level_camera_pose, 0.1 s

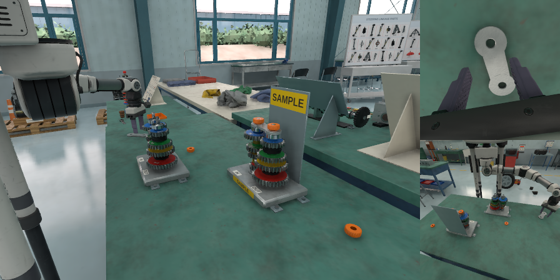R -380 354 1156, 2 100 0, -24 0 -97, 53. Base. Camera 389, -1 35 94, 100 3 0
R405588539502600500476500403053 B500500500

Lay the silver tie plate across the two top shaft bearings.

R404590538502600500478500402053
